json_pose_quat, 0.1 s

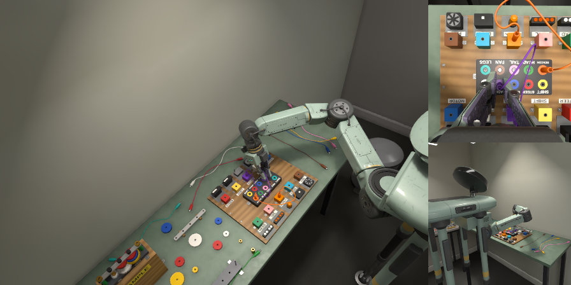R 660 81 75, -33 1 -95, 1 100 0, 11. Base. Camera 208 680 1129, 53 -42 -73, -72 -68 -14
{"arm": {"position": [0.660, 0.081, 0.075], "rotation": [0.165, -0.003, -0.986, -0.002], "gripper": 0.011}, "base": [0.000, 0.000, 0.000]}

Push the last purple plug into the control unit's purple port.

{"arm": {"position": [0.660, 0.081, 0.069], "gripper": 0.006}}
